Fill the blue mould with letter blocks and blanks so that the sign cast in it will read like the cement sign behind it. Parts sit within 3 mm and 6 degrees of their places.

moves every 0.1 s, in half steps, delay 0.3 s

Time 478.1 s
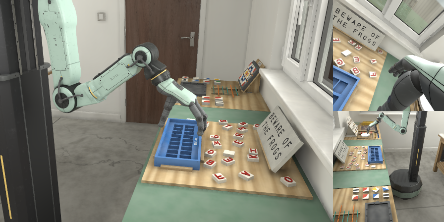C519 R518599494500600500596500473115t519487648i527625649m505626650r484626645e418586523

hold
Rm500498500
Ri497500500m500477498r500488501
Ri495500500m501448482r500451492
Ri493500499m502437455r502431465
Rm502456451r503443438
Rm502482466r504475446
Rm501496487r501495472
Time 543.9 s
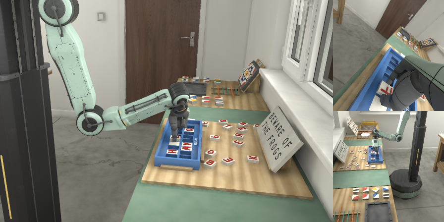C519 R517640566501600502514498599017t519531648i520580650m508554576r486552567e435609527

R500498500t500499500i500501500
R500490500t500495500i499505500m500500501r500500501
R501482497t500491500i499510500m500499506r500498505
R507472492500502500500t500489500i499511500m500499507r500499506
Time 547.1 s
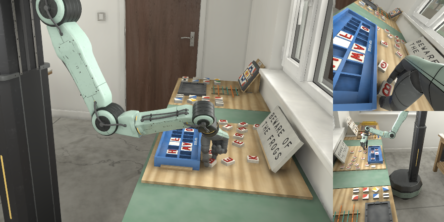C519 R550642520502600502558497581023t519526649i520584650m508552585r486548576e454602513

R476472514497568495500m500500496r500501497
R447486514497566493500
R424498512497562493500m500501498r500501497
R412510511496558495500
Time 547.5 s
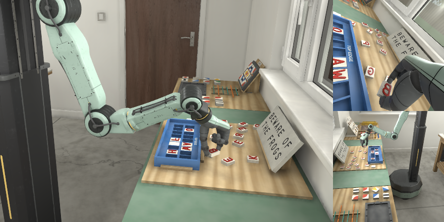C519 R550632521506600499586495551023t519526648i520584650m508552579r486549571e447606517

R408520510494556496500
R425526509496546497500m500501499r500502499
R456528505497528499500
R483524501498512501500
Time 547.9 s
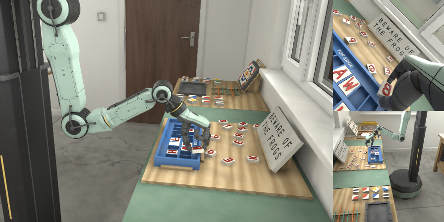C519 R534632524509599493599492507023t519526648i520584650m508553577r486550568e423611524

hold
hold
hold
hold
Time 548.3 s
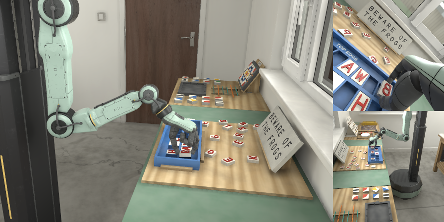C519 R525637525509599490599490488024t519526648i520584650m508554576r486552567e409611525

R500508500500500500500
R500516500
R497512504
R495506504502500499500
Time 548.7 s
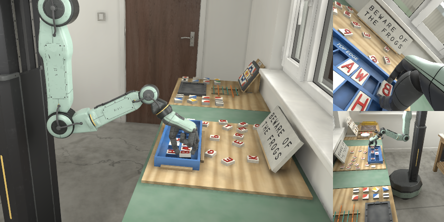C519 R525637525509599490599490488024t519526648i520584650m508554576r486552567e409611525

R498504501511500504500
R502504495519500511500
R502504495513500509500
hold
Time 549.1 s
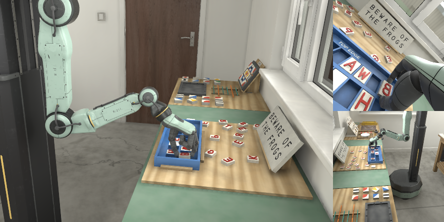C519 R525640525508599491599491488024t519527648i520585650m508554576r486552567e407611524

hold
R502500499503500501500t500507499i501492499
Rt500502500i500497500
Rt500499500i500501500
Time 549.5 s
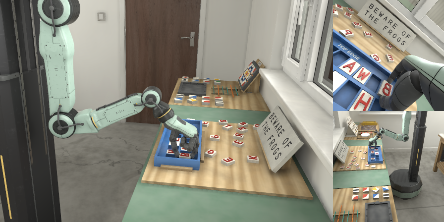C519 R525640525504600499599496488023t519527648i520585650m508554576r486552567e411611525

hold
R500500500i500501500
R500498500t500499500i500501500
R500490500t500497500i500503500
R501476497t500493500i500507500m500499504r500498503
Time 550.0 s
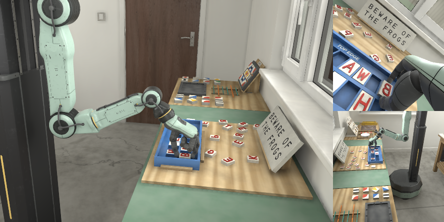C519 R525640525503600500599497488026t519525649i519586650m508554576r486552567e411612525

R501438493500502500500t500491500i500509500m500499507r500497507
R503400488501504502500m500500507r500497508
R505398469499508503500m500500507r500499507
R508416452499512503500m500499506r500500505
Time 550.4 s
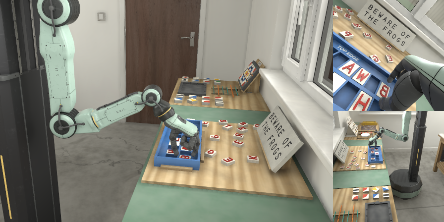C519 R525638525503600500599497487031t519522648i519590650m508554577r486552568e412612525

R509450440500514504500m500499505r500500503
R509482438500514504500
R508498452499510503500r500500501
R506500471499508503500
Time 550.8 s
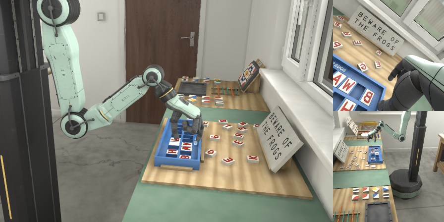C519 R526617518503600500598497482040t519515648i519597650m508553587r486549578e424611524

R502500486
hold
hold
hold
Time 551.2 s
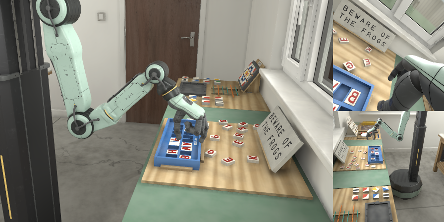C519 R528615508500600501596500474040t519515648i519597650m508552589r486549579e430610522

B500500501
B500500504
B500500509
B499500514
B499500518
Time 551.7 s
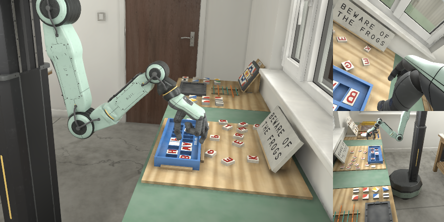C519 R528615507500600500596500473040t519515648i519597650m508552589r486549579e430610522

B499500522
R501500502 B499500526
R501500502 B498500531
B498500535
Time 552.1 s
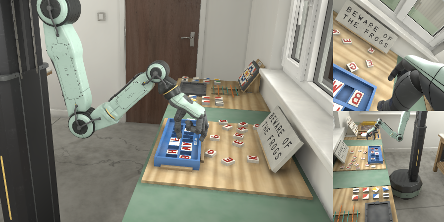C519 R528615512500600500597500477040t519515648i519597650m508552589r486549579e430610523

B498500538
B498500542
B498500545
B498500549
